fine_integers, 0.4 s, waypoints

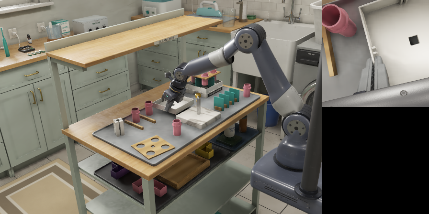R 650 92 49, 44 3 -90, 7 -100 0, 2. Base. Camera -414 1158 761, 65 -63 -42, -71 -70 -5
65037,9157,4876,-30405,-1096,-7137,215,0,0,0

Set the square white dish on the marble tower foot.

56304,9095,15784,-30495,-831,-7186,0,-7,1,1
